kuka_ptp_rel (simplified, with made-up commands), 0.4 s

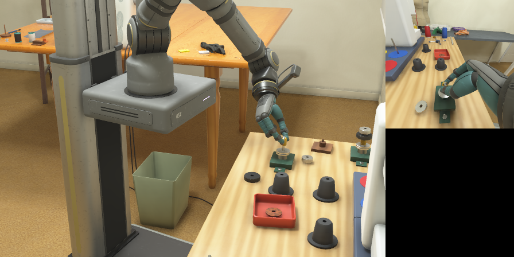R joints 41 43 52 126 74 -74 17, 482 -87 63, 63 -13 -77, -21 -98 0, 3, tips 14 26 104, 14 47 105, 5 38 53. Torso joints 488. Base. Camera 842 -1146 544, -45 80 -38, 87 49 0

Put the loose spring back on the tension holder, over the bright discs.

PTP_REL {A1 -0.82, A2 1.14, A3 -1.07, A4 -0.23, A5 -0.97, A6 -0.19, A7 0.97}
GRIP(0.0)
